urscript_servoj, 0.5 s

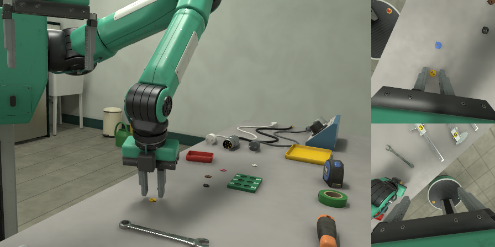R joints 110 3 -85 82 109 -98 81, 525 107 297, 0 0 -100, 0 -100 0, 110. L joints -56 142 29 112 -71 62 12, 491 318 24, -19 18 -96, 64 77 1, 26. Torso joints 598. Camera 1143 0 326, -84 50 -20, 50 86 6
servoj([1.9237, 0.0559, -1.4890, 1.4319, 1.9072, -1.7142, 1.4144]) # right
rq_move(0) # right
servoj([-0.9727, 2.4812, 0.5073, 1.9530, -1.2359, 1.0846, 0.2070]) # left
rq_move(194) # left
set_torso([0.598])

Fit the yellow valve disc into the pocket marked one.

servoj([1.9235, 0.0557, -1.4892, 1.4310, 1.9071, -1.7144, 1.4139]) # right
servoj([-0.9960, 2.4860, 0.5005, 1.9454, -1.2462, 1.0644, 0.2179]) # left
